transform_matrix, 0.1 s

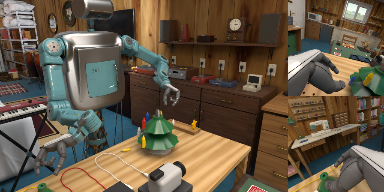R 474 -480 914, 53 -60 -60, -75 -66 0, 28, tips 15 17 124, 15 76 125, 6 43 75. L 477 168 981, 30 -76 -57, -93 -37 0, 13, tips 15 -27 124, 15 -67 125, 6 -43 73. Base. Camera 1116 -676 1345, -67 68 -29, 72 70 -2
right matrix: 0.398 -0.748 0.531 0.474 -0.453 -0.664 -0.595 -0.480 0.798 -0.004 -0.603 0.914; gripper: 0.028; thumb: 0.015 0.017 0.124; index: 0.015 0.076 0.125; middle: 0.006 0.043 0.075
left matrix: 0.215 -0.928 0.305 0.477 -0.530 -0.373 -0.762 0.168 0.821 0.002 -0.571 0.981; gripper: 0.013; thumb: 0.015 -0.027 0.124; index: 0.015 -0.067 0.125; middle: 0.006 -0.043 0.073
base: 0.000 0.000 0.000

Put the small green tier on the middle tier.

right matrix: 0.398 -0.747 0.533 0.482 -0.452 -0.665 -0.595 -0.491 0.798 -0.005 -0.602 0.903
left matrix: 0.215 -0.928 0.305 0.478 -0.530 -0.373 -0.762 0.168 0.820 0.002 -0.572 0.981; gripper: 0.012
